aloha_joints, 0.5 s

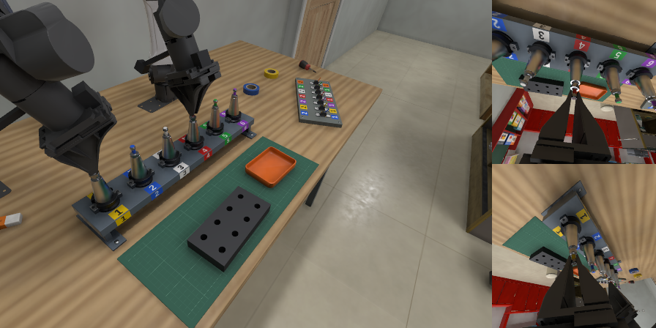R joints 30 -2 100 60 77 -29, 326 -128 150, 20 38 -90, -88 47 0, 9. L joints 36 3 94 61 104 31, 344 114 151, 43 -1 -90, 4 100 0, 9. Camera 686 -269 472, -32 65 -69, 85 52 9
[0.637, 0.055, 1.647, 1.067, 1.816, 0.545, 0.13, 0.521, -0.039, 1.748, 1.051, 1.344, -0.513, 0.13]

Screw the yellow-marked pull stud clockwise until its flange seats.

[0.521, 0.059, 1.643, 1.076, 1.316, -0.593, 0.00, 0.649, -0.018, 1.725, 1.087, 1.844, 0.633, 0.00]
